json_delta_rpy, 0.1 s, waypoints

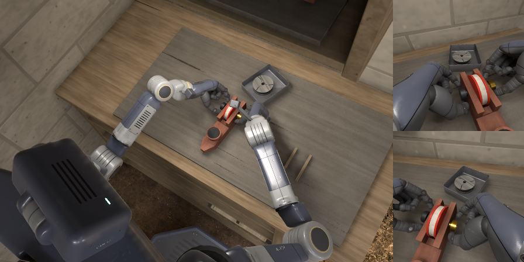R 571 23 60, -7 57 -82, 99 -7 -13, 21, tips 15 22 125, 15 72 125, 6 43 74, -10 40 66, -21 39 60. L 575 106 59, 1 -57 -82, -99 8 -6, 23, tips 15 -20 124, 15 -73 125, 6 -43 74, -10 -40 66, -22 -39 60. Base. Camera 96 -312 1165, 28 35 -89, 56 -82 -14

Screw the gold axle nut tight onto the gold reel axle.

{"right": {"position": {"x": -1.9, "y": 0.2, "z": 1.3}, "rotation": {"roll": -1.3, "pitch": -17.2, "yaw": 0.2}, "thumb": {"thumb_x": -0.1, "thumb_y": 0.1, "thumb_z": 0.0}, "index": {"index_x": -0.2, "index_y": 0.0, "index_z": -0.1}, "middle": {"middle_x": -0.1, "middle_y": 0.2, "middle_z": 0.3}, "ring": {"ring_x": -0.1, "ring_y": -0.8, "ring_z": -0.1}, "little": {"little_x": 0.3, "little_y": 0.0, "little_z": 0.0}}, "left": {"position": {"x": 1.1, "y": 0.4, "z": 0.9}, "rotation": {"roll": 1.2, "pitch": 17.3, "yaw": 0.2}, "thumb": {"thumb_x": 0.0, "thumb_y": -0.1, "thumb_z": 0.0}, "index": {"index_x": -0.1, "index_y": 0.5, "index_z": 0.0}, "middle": {"middle_x": -0.3, "middle_y": 0.0, "middle_z": 0.1}, "ring": {"ring_x": 0.0, "ring_y": 0.0, "ring_z": 0.1}, "little": {"little_x": 0.2, "little_y": 0.0, "little_z": 0.1}}, "base": {"forward": 0.2, "left": 0.3, "turn_left": 0.0}}
